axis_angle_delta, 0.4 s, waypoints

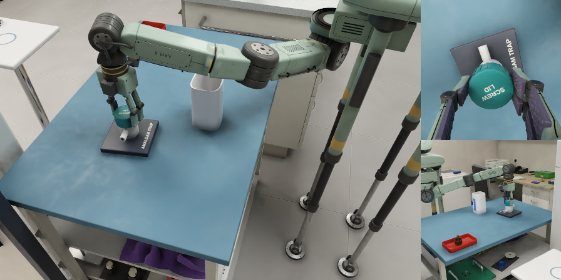R 676 474 95, 0 0 -100, -100 5 0, 59. Base. Camera 183 1042 748, 27 -63 -73, -92 -39 0

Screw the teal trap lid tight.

position: 0.0 0.2 -0.2; rotation: -0.01 0.00 -1.00 1.5; gripper: 8.2
base: 0.0 0.0 0.0
